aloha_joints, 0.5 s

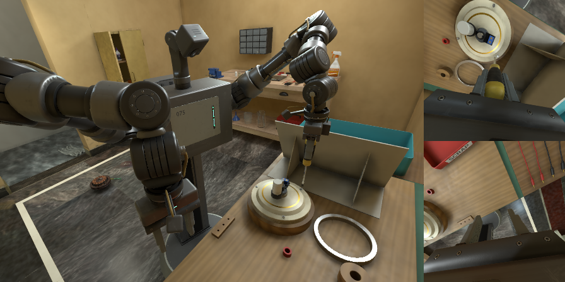R joints 133 34 -122 110 -72 30 -19, 491 -271 248, 0 0 -100, 0 -100 0, 56. L joints 137 27 -126 115 -62 33 -160, 473 225 251, 0 0 -100, -46 89 0, 29. Torso joints 690. Base. Camera 787 -345 634, -75 46 -48, 56 83 -7
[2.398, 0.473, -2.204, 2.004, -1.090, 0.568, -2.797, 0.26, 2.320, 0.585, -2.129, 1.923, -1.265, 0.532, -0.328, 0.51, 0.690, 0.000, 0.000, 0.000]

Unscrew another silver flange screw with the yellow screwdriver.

[2.358, 0.509, -2.222, 2.061, -1.070, 0.492, -2.835, 0.00, 2.318, 0.582, -2.130, 1.918, -1.264, 0.532, -0.330, 0.51, 0.690, 0.000, 0.000, 0.000]
